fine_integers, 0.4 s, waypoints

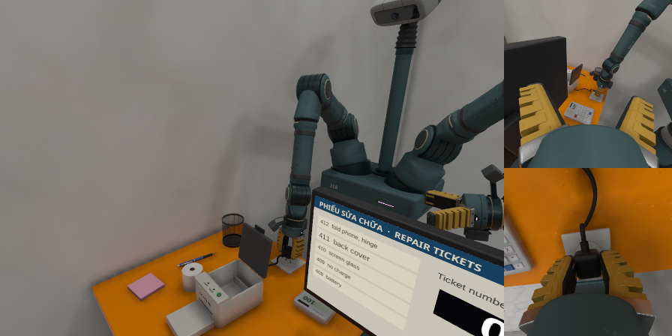R 529 -50 800, 14 0 -99, 2 -100 1, 33. L 506 299 1083, 34 -93 -15, -94 -34 -3, 87. Camera 1150 456 1356, -63 -70 -32, -75 66 1
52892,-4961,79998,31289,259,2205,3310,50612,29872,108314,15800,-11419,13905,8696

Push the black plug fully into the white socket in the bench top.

52822,-4920,80044,31287,173,2200,439,50604,29866,108319,15799,-11421,13907,8702
